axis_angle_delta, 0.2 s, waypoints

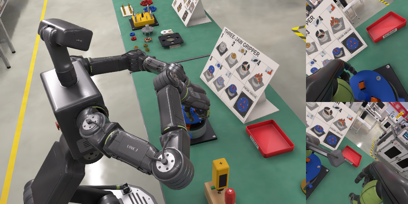R 389 -267 238, -1 1 -100, 96 -26 -1, 14, tips 15 26 124, 15 68 126, 6 43 74, -10 40 66, -22 39 60. L 481 -102 119, -11 1 -99, -99 5 11, 47, tips 15 -5 125, 15 -89 125, 6 -45 63, -11 -43 56, -22 -42 51. Base. Camera -41 -980 1003, 27 73 -63, 89 -44 -12

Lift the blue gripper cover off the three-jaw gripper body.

right position: 0.0 0.0 0.0; gripper: 1.4; thumb: 0.0 0.0 0.0; index: 0.0 0.0 0.0; middle: 0.0 0.0 0.0; ring: 0.0 0.1 -0.1; little: 0.1 0.0 -0.1
left position: 0.0 0.0 1.3; rotation: 0.28 0.15 0.95 0.6; gripper: 3.2; thumb: 0.1 -3.4 -0.4; index: 0.3 3.6 -0.6; middle: 0.0 0.0 0.0; ring: 0.0 0.0 0.0; little: 0.1 0.1 0.1
base: 0.0 0.0 0.0
